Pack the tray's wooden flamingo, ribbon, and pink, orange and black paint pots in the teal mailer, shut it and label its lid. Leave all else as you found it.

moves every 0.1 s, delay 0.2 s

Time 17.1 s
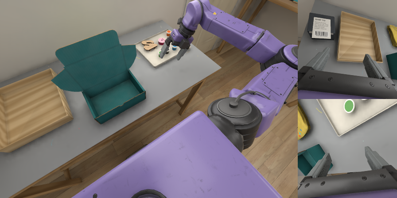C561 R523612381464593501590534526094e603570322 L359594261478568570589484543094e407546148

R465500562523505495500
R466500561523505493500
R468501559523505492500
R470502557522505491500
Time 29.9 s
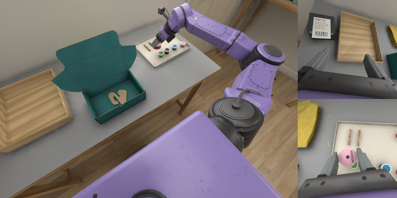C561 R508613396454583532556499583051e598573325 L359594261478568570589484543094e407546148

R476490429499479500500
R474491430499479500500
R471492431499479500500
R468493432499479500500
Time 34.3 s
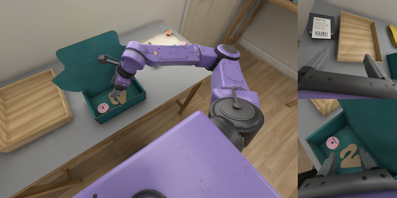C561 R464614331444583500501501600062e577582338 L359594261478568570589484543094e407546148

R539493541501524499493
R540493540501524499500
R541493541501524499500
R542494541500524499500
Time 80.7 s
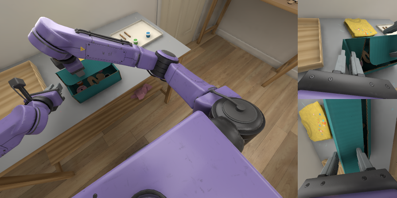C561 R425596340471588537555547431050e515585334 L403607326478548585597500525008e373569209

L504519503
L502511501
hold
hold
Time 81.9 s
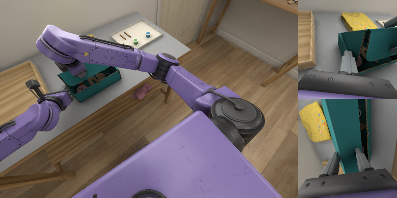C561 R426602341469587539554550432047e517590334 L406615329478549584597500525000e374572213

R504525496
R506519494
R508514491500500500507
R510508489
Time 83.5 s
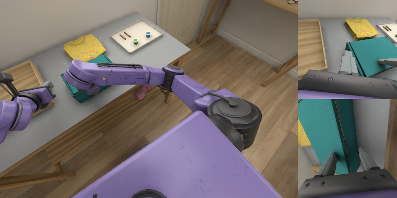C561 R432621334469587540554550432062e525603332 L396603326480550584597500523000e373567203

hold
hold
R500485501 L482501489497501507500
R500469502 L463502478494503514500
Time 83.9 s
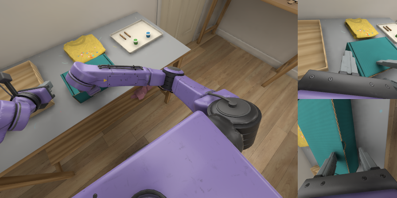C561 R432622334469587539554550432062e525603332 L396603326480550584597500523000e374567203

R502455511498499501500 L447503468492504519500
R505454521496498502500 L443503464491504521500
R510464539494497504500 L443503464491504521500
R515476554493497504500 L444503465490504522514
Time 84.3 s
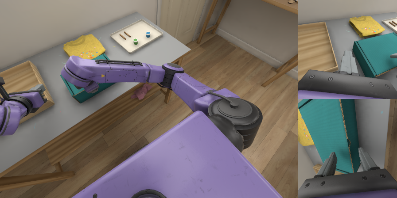C561 R432612335469587538554550432062e524596334 L384604319475551582597516520000e375566193

R518485563491497503500 L444503466490504522500
R520489566489497501474 L444503465489504522535
R522489564487497503500e522487511 L444503465489504521500
R524490561486497506460e527484512 L444502464489504521516
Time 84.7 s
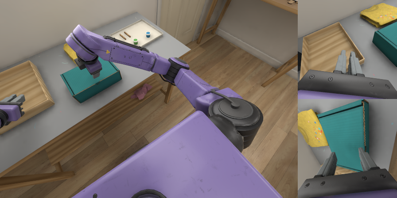C561 R437604352464589530555545430062e531595337 L366605308466553578590541512028e377567180

R525490556485497511473e532484512 L443502464489503521500
R524492548484498513482e529488509 L443502464488503521500
R517493532488498511500e521494505 L443502464488503520500
Re511498502 L443502464487504520500
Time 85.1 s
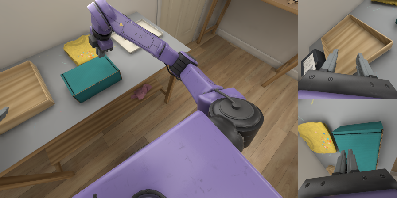C561 R444601372457589513555537425000e540590341 L347606296456552573578562502051e381569172

L445502465487504520500
R500500500 L447502465486504520500
L450502468486504519500
L453502471486505519500
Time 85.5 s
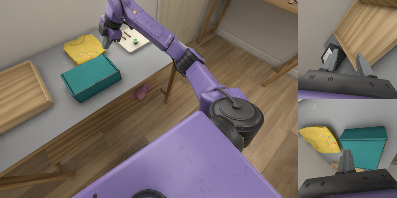C561 R448599378450587505553535423000e543589342 L327606283446551567560579487051e384570168

L456504478486505519500
L460505485486505518500
L472505492490504513500
L485503497
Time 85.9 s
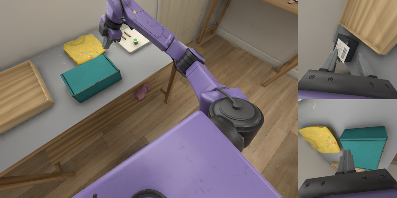C561 R448600378450587506553535423000e542589342 L313607276440549563543586473051e384571167

hold
hold
hold
L489505508500499500500
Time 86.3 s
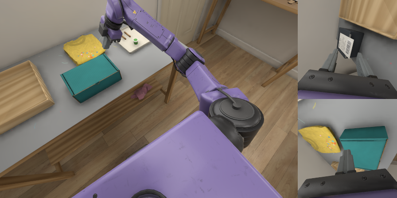C561 R448600378450587506553535423000e542589342 L308608275437548561534588466051e383570168

L478511516500498500500
L473515521
L475515520
L480513516
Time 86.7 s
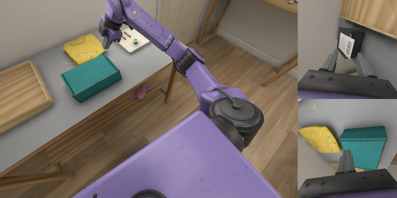C561 R447599378450587506553535423000e542589342 L304610278437548561535588467051e380569175

L484510513
L490507509
L495504505
hold
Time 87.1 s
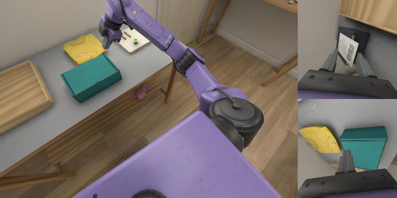C561 R448600378451587506553535423000e542589342 L297614283436548560535588467051e377568182

hold
hold
L500500500500500500460
L500500500500500500460
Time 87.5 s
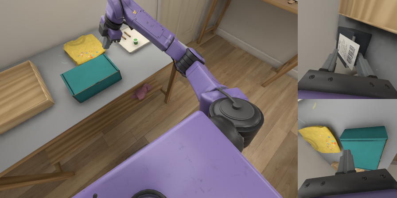C561 R448600378451587506553535423000e542589342 L296615284436548560535588467051e377568183

L500500500500500500460
L500500500500500500481
hold
L500499500
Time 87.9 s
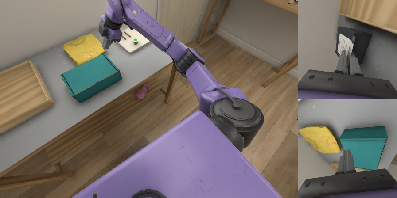C561 R448600378451587506553535423000e543589341 L296615284436548560535588467000e377568183

L500494501
L499483502
L497473503
L497467504
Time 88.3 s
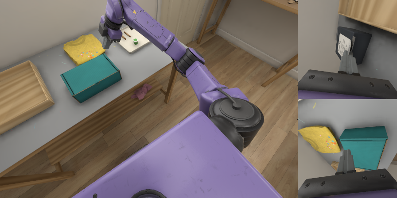C561 R448600378451587506553535423000e543589341 L296614284436548560535588467000e377568183

L497465503
L497465503
L497471503
L498481502
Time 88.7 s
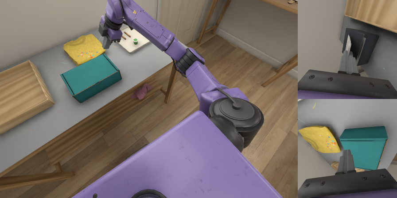C561 R448600378450587506553535423000e542589341 L295604285436548560535588467000e377566183

hold
hold
hold
hold
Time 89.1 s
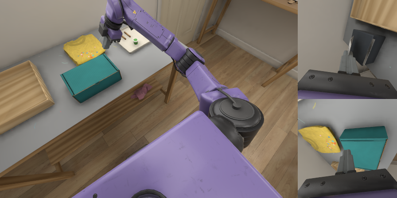C561 R448600378450587506553535423000e542589341 L295598285436548560535588467000e377565183

L519499512500501500500
L539499524500502500500e500503499
L556498534500503500500e499503500
L561497536500503500500
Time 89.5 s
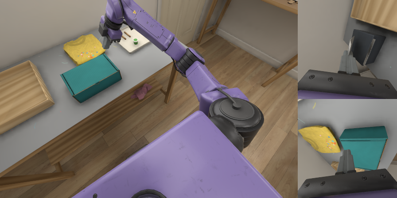C561 R448600378451587506553535423000e543589342 L297598287437548560535587467000e377565183

L562497537500503500500
L562498536500503500500
L562498536500503500500
L562498536500503500500
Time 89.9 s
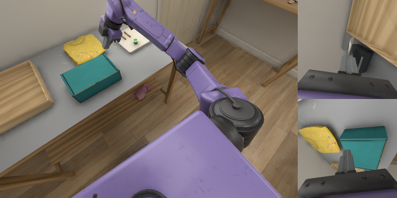C561 R448600378451587506553535423000e542589342 L319597300439548563534588465000e376565185

L563498536500503500500
L563499535
L563500534500502500500e495496531
L563500534500502500500
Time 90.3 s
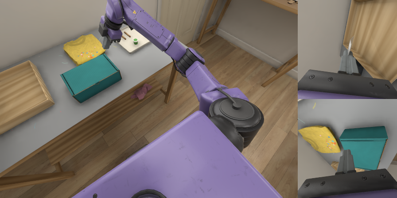C561 R448600378451587506553535423000e542589341 L340597312441548564533588464000e375563192

L563500534
L563500533500502500500
L563499533500502500500
L564500533500502500500
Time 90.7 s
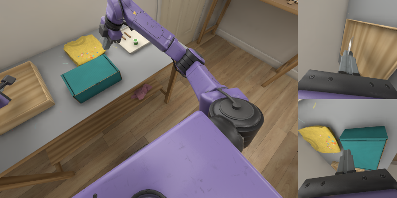C561 R448601378451587506553535423000e543590341 L358598321442548565532588464000e374562205

L564500532500502500500
L564501532500502500500
L564501531500502500500
L564501531500502500500e520493553
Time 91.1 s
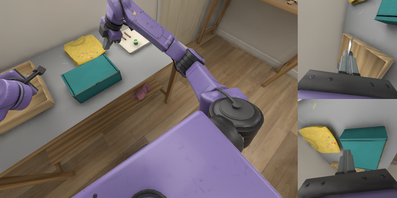C561 R448601378451587506553535423000e543590341 L379598332443548567531588463000e376558222

L565500530500502500500e524495553
L565500530500502500500
L565501530500502500500
L564502529500502500500
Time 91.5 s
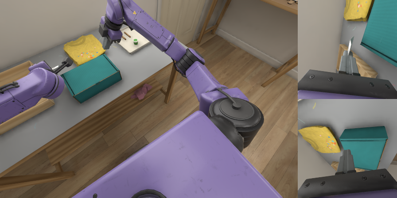C561 R448600378451587506553535423000e542589341 L400597342445548568531588462000e384555239

L560507524
L553512517
L539521505
L526526495
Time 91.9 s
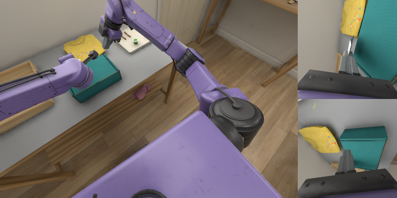C561 R448600378451587506553535423000e542589341 L420598351446548568530587462000e395554255

L515529489500501500500e503513506
L511529487
L508526488
L507521490
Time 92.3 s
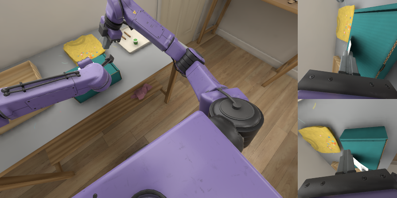C561 R448600378451587506553535423000e542589341 L429608349446548569530587462000e399557259

L505513494
hold
hold
L500501499
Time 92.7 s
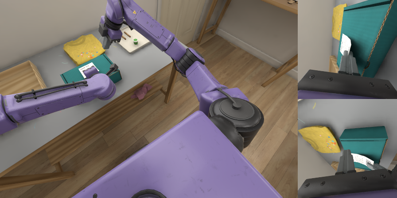C561 R448600378450587506553535423000e542589341 L431613347446548569530588462000e399559259

hold
hold
hold
R482503491501500498500e490491501
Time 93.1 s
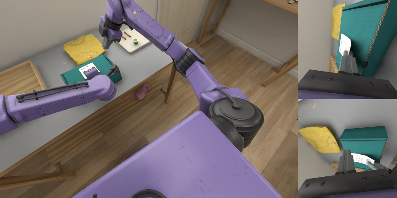C561 R448600378450587506553535423000e542589341 L431614347446548569530587462000e399559259

R465506482501500497500e479484501
R449508473501500498500e468486498
R445509471500501501500
R445511470
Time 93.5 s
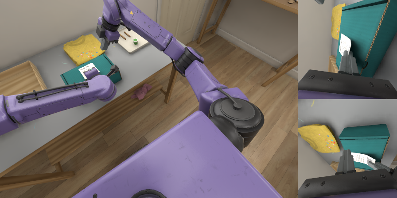C561 R441601374452588506554535423000e537586342 L431614347446548569530587462000e399559259

R448513471
R456518474
R466523479
R479527487500500501500
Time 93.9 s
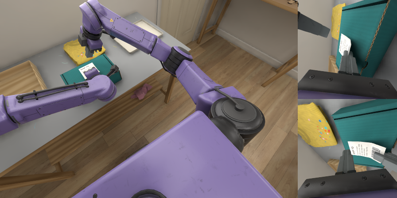C561 R424605365451587506553535422000e524586338 L431614347446549569530587462000e399559259

R490526494
R497521498
R500515500
hold
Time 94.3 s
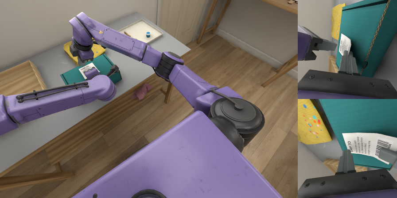C561 R416613361451587506552535422000e521590336 L431614347446549569530587462000e399559259

R500504500
hold
hold
L500500500500500500510
